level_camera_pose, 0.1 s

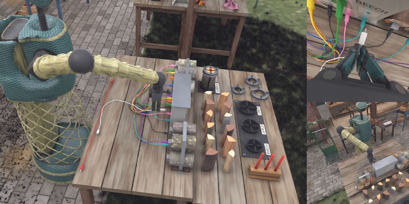R 73 1257 1310, -1 100 1, -10 1 -99, 5. Base. Camera 1405, 3 68 74, 100 -5 0
R518814578499600501490501401005 B500500500

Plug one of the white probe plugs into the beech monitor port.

R520817577500600500489500401000
